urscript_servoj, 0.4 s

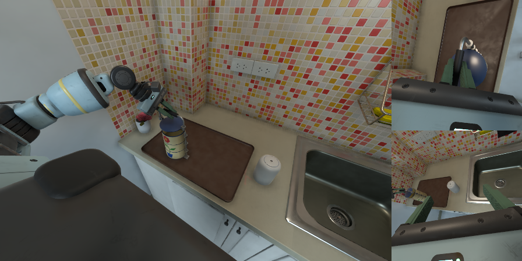R joints 37 99 27 141 103 -62 -128, 362 -269 1271, 73 36 -58, 28 -93 -24, 110. L joints 60 79 -33 110 100 -63 105, 491 375 1061, 45 -46 -76, -86 2 -52, 15. Torso joints 466. Base. Head 32 42. Camera 146 45 1391, 63 40 -67, 53 -85 0
servoj([0.6426, 1.7297, 0.4632, 2.4676, 1.7919, -1.0884, -2.2278]) # right
rq_move(0) # right
servoj([1.0505, 1.3831, -0.5759, 1.9149, 1.7369, -1.1041, 1.8333]) # left
rq_move(220) # left
set_torso([0.466])
set_base([0.000, 0.000, 0.0000])
set_head([0.5611, 0.7316])

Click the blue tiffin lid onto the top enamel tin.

servoj([0.6431, 1.7291, 0.4631, 2.4680, 1.7917, -1.0893, -2.2276]) # right
servoj([1.0490, 1.3833, -0.5757, 1.9100, 1.7402, -1.1035, 1.8272]) # left
rq_move(255) # left
set_base([0.000, 0.000, 0.0001])
set_head([0.5600, 0.7321])
